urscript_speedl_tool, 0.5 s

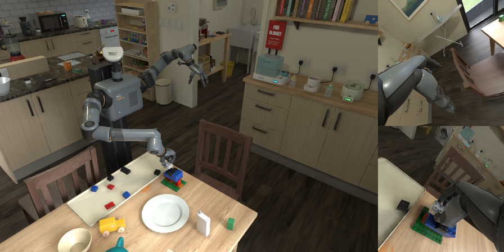R -126 977 1172, 1 100 1, 61 -1 79, 25, tips 16 26 123, 25 68 124, 6 68 124, -13 42 57. L 60 674 1667, 1 100 0, -91 1 42, 96, tips 17 13 122, 29 -106 123, 6 -107 125, -18 -107 121. Base. Camera 1106, 0 52 85, 100 0 0

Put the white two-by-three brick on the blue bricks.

speedl(in_tool([-0.004, -0.004, 0.040, 0.00, 0.00, 0.00]), a=5) # right
rq_move(227) # right
set_thumb([0.000, 0.000, 0.000]) # right
set_index([0.000, 0.000, 0.000]) # right
set_middle([0.000, 0.000, 0.000]) # right
set_ring([0.000, 0.000, 0.000]) # right
speedl(in_tool([0.000, 0.000, 0.000, 0.00, 0.00, 0.00]), a=5) # left
rq_move(0) # left
set_thumb([0.000, 0.000, 0.000]) # left
set_index([0.000, 0.000, 0.000]) # left
set_middle([0.000, 0.000, 0.000]) # left
set_ring([0.000, 0.000, 0.000]) # left
set_base([0.000, 0.000, 0.000])
